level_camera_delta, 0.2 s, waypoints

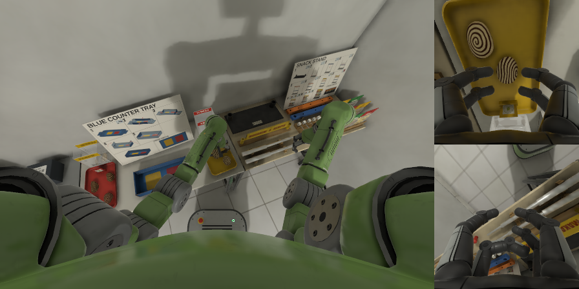R 399 659 331, 0 100 0, -96 0 26, 26, tips 18 -21 146, 18 22 146, -18 17 145, -18 22 97. L -6 784 373, 0 100 0, -97 0 -26, 42, tips 18 30 131, 18 -28 130, -18 -28 130, -18 29 130. Base. Head 0 62. Camera 820, 0 88 47, 100 0 0

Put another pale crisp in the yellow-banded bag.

R500500501500500500501t500500500i500499501m501499499r500500500 L500505500500497500502t500500500i500498501m500499501r500501501 B500500500
